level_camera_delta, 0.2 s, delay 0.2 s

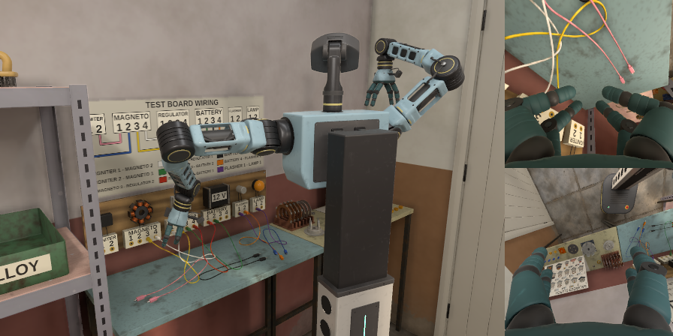R 540 67 1530, 0 100 0, -93 0 -38, 112, tips 19 -66 131, 19 66 131, -19 66 131, -19 -66 131. L -300 542 1212, -34 94 -3, 12 1 -99, 29, tips 19 23 109, 19 -23 109, -19 -18 131, -19 18 131. Base. Camera 692, 0 22 98, 100 1 0

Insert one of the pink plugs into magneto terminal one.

R500500500 L455519422499443500501t500501500i500499500m500500500r500500500 B500500500
